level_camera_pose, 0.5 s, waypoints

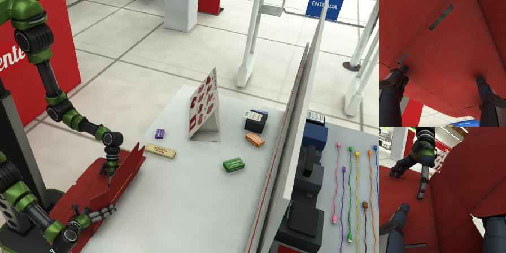R -318 1191 836, 63 11 77, 71 -50 -50, 126, tips 0 -75 145, 12 75 146, -12 74 147. L -340 1242 1005, -29 95 -12, 40 1 -92, 126, tips 0 74 146, 12 -73 147, -12 -74 146. Base. Camera 1261, 4 65 76, 100 -6 0
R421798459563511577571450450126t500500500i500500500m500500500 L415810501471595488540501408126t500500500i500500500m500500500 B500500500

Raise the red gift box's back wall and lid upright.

R421796458563501578548421462126i500492503m500499500 L415811501472595488539499408116t500499500i500513504m500501501
